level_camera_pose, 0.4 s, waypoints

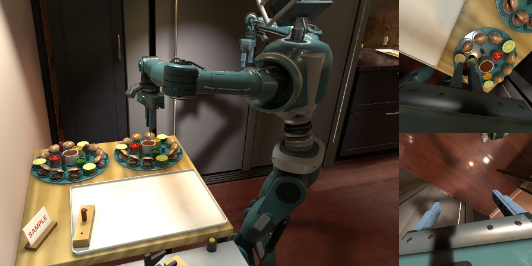R 255 414 1741, 0 100 0, -41 0 -91, 110. L -149 500 1122, 0 100 -1, -59 1 80, 12. Base. Camera 671, 2 42 91, 100 -4 0
R564603685500600500459500409110 L463625531500600499441501580012 B500500500

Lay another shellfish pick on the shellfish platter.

L470633552501600499441501581009
